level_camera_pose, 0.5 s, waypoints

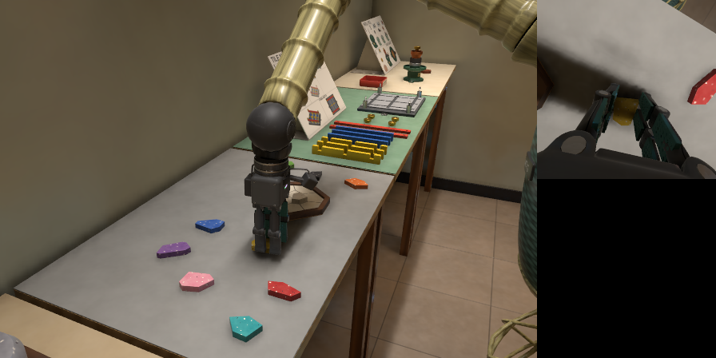R 2 483 772, 0 100 0, -30 0 -95, 36. Camera 517, 0 42 91, 100 1 0
R501621443500600500470500405036

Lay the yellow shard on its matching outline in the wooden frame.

R507611461500600500425500434031
